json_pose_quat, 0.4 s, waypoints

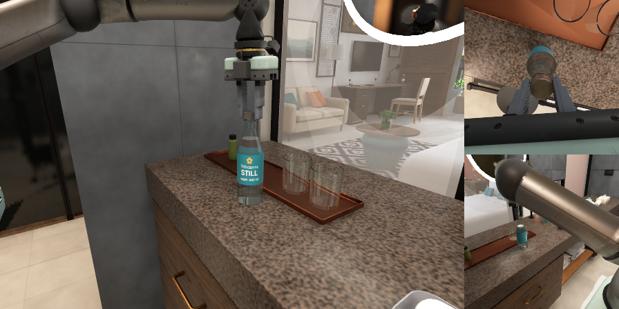R 644 -46 222, 2 0 -100, 38 -93 1, 30. Camera 286 -545 318, 50 81 -30, 85 -53 -1
{"arm": {"position": [0.644, -0.046, 0.222], "rotation": [0.003, 0.981, 0.193, 0.008], "gripper": 0.030}}

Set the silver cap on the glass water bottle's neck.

{"arm": {"position": [0.644, -0.046, 0.220], "rotation": [0.003, 0.982, 0.190, 0.008], "gripper": 0.042}}
